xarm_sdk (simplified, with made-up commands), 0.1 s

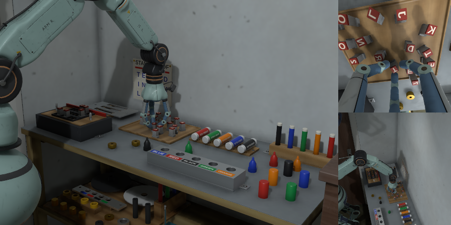R 522 15 36, 0 0 -100, -48 -88 0, 25, tips 0 -21 147, 18 10 146, -18 10 147. Base. Camera -409 -1071 517, 65 70 -29, 74 -68 1
arm.set_servo_cartesian([522.3, 15.3, 36.1, -180.0, 0.1, -28.6])
arm.set_gripper_position(152)
arm.move_thumb(0.0, -20.9, 146.7)
arm.move_index(18.0, 10.1, 146.3)
arm.move_middle(-17.7, 10.3, 146.7)
base.move(0.0, 0.0, 0.0)

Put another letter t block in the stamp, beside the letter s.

arm.set_servo_cartesian([522.3, 15.2, 36.2, -180.0, 0.0, -28.6])
arm.set_gripper_position(115)
arm.move_thumb(0.0, -15.9, 146.7)
arm.move_index(14.0, 8.1, 146.3)
arm.move_middle(-13.7, 7.3, 146.7)
base.move(-0.1, 0.0, 0.0)
